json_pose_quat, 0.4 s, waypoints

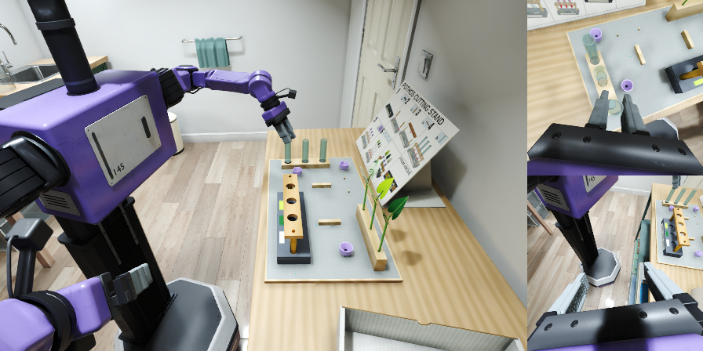R 345 -328 1107, -31 69 -66, 83 54 17, 94. L 410 424 956, 50 -11 -86, -23 -97 -1, 24. Base. Camera 642 -479 1449, -29 77 -57, 95 31 -6
{"right": {"position": [0.345, -0.328, 1.107], "rotation": [0.321, -0.403, -0.816, -0.261], "gripper": 0.094}, "left": {"position": [0.410, 0.424, 0.956], "rotation": [0.027, 0.957, -0.111, 0.265], "gripper": 0.024}, "base": [0.000, 0.000, 0.000]}

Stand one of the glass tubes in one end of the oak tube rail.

{"left": {"position": [0.445, 0.312, 1.056], "rotation": [0.042, 0.949, -0.171, 0.262], "gripper": 0.018}}
